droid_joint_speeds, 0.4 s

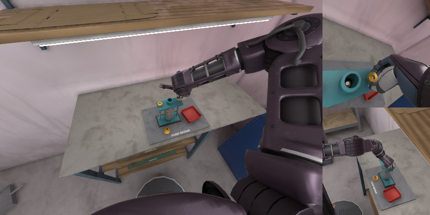R joints 118 31 -137 114 63 -67 121, 513 -162 1090, -2 0 -100, 85 -53 -1, 23, tips 13 18 104, 21 53 106, 5 54 105, -8 34 55, -18 33 50. Torso joints 804. Base. Head -7 52. Camera 127 -12 1518, 62 -7 -78, -12 -99 0

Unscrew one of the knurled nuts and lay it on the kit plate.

[-0.36, 0.81, 0.52, -0.01, -0.09, 0.90, -2.40, 0.93, 0.003, 0.019, -0.005, -0.003, -0.013, -0.004, 0.000, -0.009, -0.004, 0.000, 0.000, -0.007, 0.001, 0.001, -0.006, 0.001, 0.000, 0.000, 0.000, 0.00, 0.00]
